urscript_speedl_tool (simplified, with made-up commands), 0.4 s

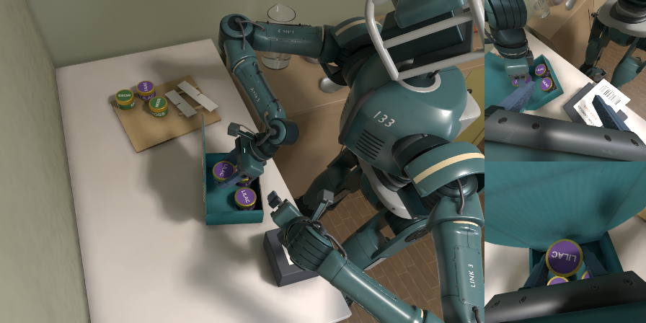R -15 857 593, -64 76 -5, -7 0 100, 58. L 140 787 438, 0 70 71, 73 49 -48, 110. Base. Camera 961, 3 80 59, 100 -4 0

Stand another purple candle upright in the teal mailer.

right: speedl(in_tool([-0.004, -0.063, 0.017, -0.02, 0.06, 0.00]), a=5)
right: rq_move(149)
left: speedl(in_tool([0.000, 0.000, 0.000, 0.00, 0.00, 0.00]), a=5)
left: rq_move(0)
set_base([0.000, 0.000, 0.000])
